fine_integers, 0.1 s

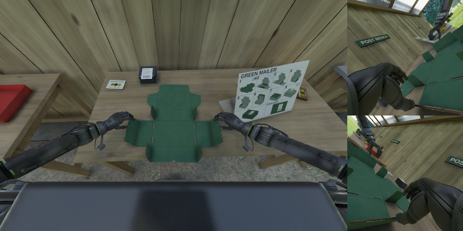R 416 -230 921, 38 44 -82, 52 63 58, 42, tips 9 11 104, 18 66 105, 3 66 105, -10 66 102, -23 68 92. L 419 228 920, 37 -44 -82, -52 64 -57, 45, tips 7 -8 104, 18 -66 105, 3 -66 105, -10 -67 102, -23 -68 92. Base. Head 0 58. Camera 116 0 1474, 53 0 -85, 0 -100 0
41614,-22980,92090,9608,26340,8334,4166,861,1150,10432,1763,6576,10532,335,6575,10521,-1042,6623,10231,-2295,6814,9214,41938,22763,92023,-9444,26431,-8288,4522,683,-792,10410,1765,-6562,10531,339,-6585,10527,-1042,-6655,10222,-2283,-6821,9211,0,0,0,2,10106

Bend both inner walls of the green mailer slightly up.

41966,-18748,92467,9651,26299,8561,3128,1961,2250,10332,1761,6596,10545,338,6604,10534,-1044,6607,10228,-2303,6876,9208,42191,18456,92395,-9501,26388,-8553,3086,1983,-2292,10310,1761,-6601,10544,341,-6601,10531,-1047,-6711,10215,-2293,-6882,9205,-6,0,0,-18,10101
